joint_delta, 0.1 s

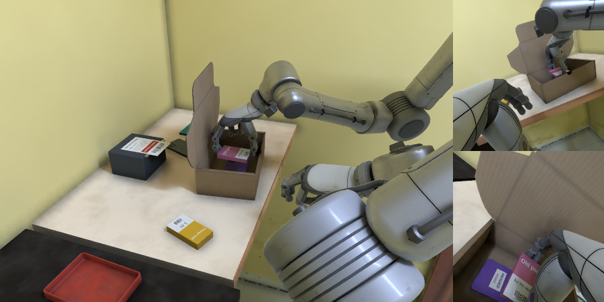R joints 18 12 -28 101 -2 -79 35, 631 -149 73, 2 0 -100, 100 0 2, 80, tips 11 4 134, 26 100 135, 7 100 135, -11 46 62. L joints 48 36 -114 126 -24 -90 133, 409 17 81, 25 -31 -91, -97 -4 -26, 69, tips 12 -8 134, 26 -93 135, 6 -93 135, -11 -44 71. Torso joints 931. Base. Camera 378 637 544, 29 -82 -50, -94 -33 -1

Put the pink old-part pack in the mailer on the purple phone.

R492511479468497543523485t500508501i500497501m500496500r500500500 L500500500500500500500500t500501499i500500500m500500500r500500500 B500500500
